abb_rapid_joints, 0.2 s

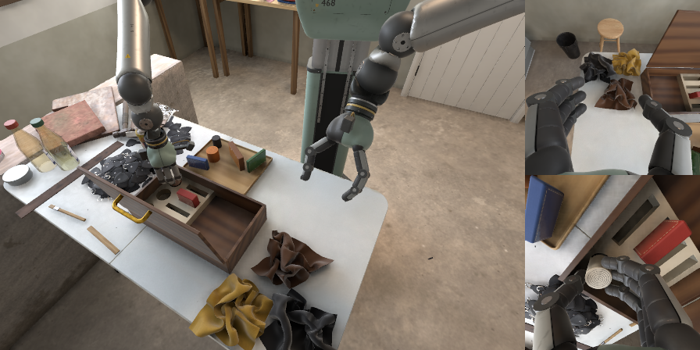R joints 89 66 -122 91 -56 -1 85, 475 -470 76, 3 0 -100, 87 50 3, 34, tips 0 -47 145, 23 -5 138, 0 5 143, -23 -5 137. L joints 106 22 -117 117 -47 -39 -115, 583 -3 279, 66 -27 -70, -37 -93 0, 79, tips 0 49 145, 23 -48 146, 0 -47 147, -23 -48 146. Torso joints 783. Base. Camera 978 -32 729, -65 -18 -74, -22 97 -4
T_ROB_R: MoveAbsJ [89.5,66.2,-121.9,90.8,-55.6,-1.4,84.5], vmax, fine, tool0;
T_ROB_R: g_MoveTo 33.5;
T_ROB_R: Set_thumb [0.0,-46.6,144.6];
T_ROB_R: Set_index [23.0,-5.3,137.9];
T_ROB_R: Set_middle [0.0,4.6,143.5];
T_ROB_R: Set_ring [-23.0,-5.4,136.9];
T_ROB_L: MoveAbsJ [106.0,22.1,-117.4,117.4,-46.7,-38.8,-115.1], vmax, fine, tool0;
T_ROB_L: g_MoveTo 78.9;
T_ROB_L: Set_thumb [0.0,49.1,145.0];
T_ROB_L: Set_index [23.0,-47.8,146.5];
T_ROB_L: Set_middle [0.0,-47.5,146.9];
T_ROB_L: Set_ring [-23.0,-47.7,146.4];
Set_torso [783.2];
Set_base [0.0,0.0,0.0];

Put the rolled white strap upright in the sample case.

T_ROB_R: MoveAbsJ [88.9,66.1,-121.9,90.3,-54.9,-1.0,84.0], vmax, fine, tool0;
T_ROB_R: g_MoveTo 18.6;
T_ROB_R: Set_thumb [0.0,-38.1,144.2];
T_ROB_R: Set_index [23.0,-5.5,137.7];
T_ROB_R: Set_middle [0.0,-2.9,140.5];
T_ROB_R: Set_ring [-23.0,-5.3,136.8];
T_ROB_L: g_MoveTo 79.1;
T_ROB_L: Set_thumb [0.0,49.2,144.9];
T_ROB_L: Set_index [23.0,-47.4,146.8];
T_ROB_L: Set_middle [0.0,-47.6,146.9];
T_ROB_L: Set_ring [-23.0,-47.8,146.3];
